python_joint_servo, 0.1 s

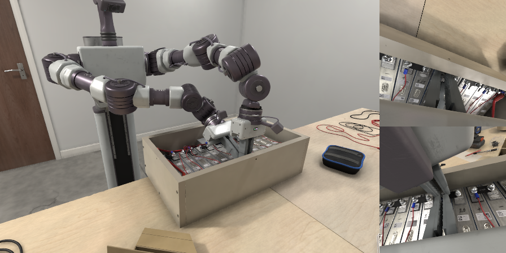R joints 77 -23 -87 51 -42 -67 -54, 670 236 107, 87 5 -49, 6 -100 0, 4. L joints 103 15 -124 40 -71 35 -53, 684 235 103, 8 -12 -99, 13 -98 13, 11. Torso joints 651. Camera 1075 -174 443, -81 46 -38, 49 87 -1
right.servo_j([1.350, -0.406, -1.524, 0.897, -0.734, -1.163, -0.937])
right.gripper.move(0.004)
left.servo_j([1.798, 0.259, -2.167, 0.700, -1.234, 0.614, -0.928])
left.gripper.move(0.011)
torso.move(0.651)

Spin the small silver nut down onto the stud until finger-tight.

right.servo_j([1.349, -0.405, -1.524, 0.896, -0.736, -1.163, -0.938])
right.gripper.move(0.000)
left.servo_j([1.806, 0.220, -2.273, 0.662, -1.194, 0.726, -1.076])
left.gripper.move(0.000)
